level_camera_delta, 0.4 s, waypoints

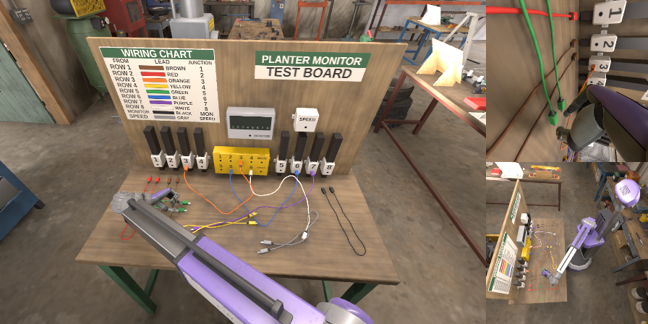R -282 796 581, 76 64 -12, 14 2 99, 7, tips 15 29 122, 15 66 123, 7 36 87, -9 32 78, -18 32 70. Base. Camera 1692, 0 67 74, 100 0 0

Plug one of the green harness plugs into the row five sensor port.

R503516499500500500502t500499500i500501501m500500500r500499499l501500500 B500500500
